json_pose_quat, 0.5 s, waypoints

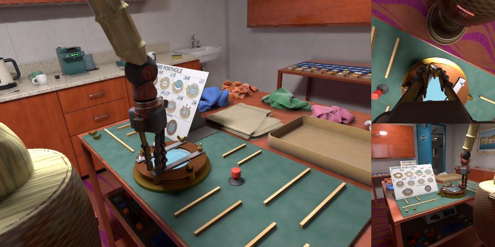R 396 -11 89, 0 0 -100, -47 88 0, 25. Base. Camera 109 -586 487, 53 75 -40, 79 -61 -8
{"arm": {"position": [0.396, -0.011, 0.089], "rotation": [0.002, 0.242, -0.970, -0.001], "gripper": 0.025}, "base": [0.000, 0.000, 0.000]}

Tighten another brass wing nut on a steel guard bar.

{"arm": {"position": [0.364, -0.027, 0.097], "rotation": [0.001, 0.242, -0.970, -0.001], "gripper": 0.000}}
